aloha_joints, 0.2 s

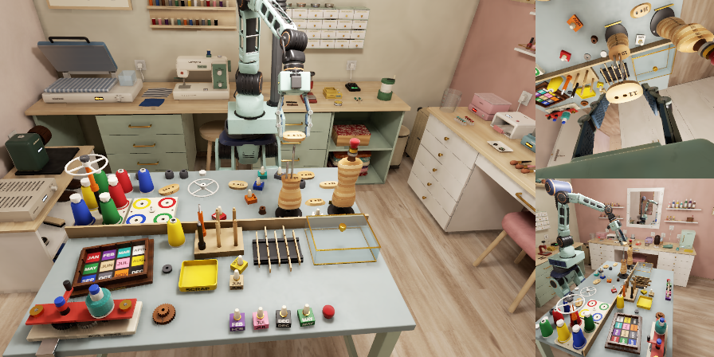R joints 15 8 35 104 -19 44 29, 557 120 1211, 47 -1 -88, 0 100 -1, 74. Torso joints 420. Base. Camera 1501 -67 1683, -82 9 -57, 9 100 3
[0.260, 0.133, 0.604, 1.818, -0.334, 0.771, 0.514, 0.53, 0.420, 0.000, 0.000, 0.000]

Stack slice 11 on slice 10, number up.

[0.263, 0.137, 0.604, 1.815, -0.328, 0.771, 0.506, 0.47, 0.420, -0.008, 0.007, 0.000]
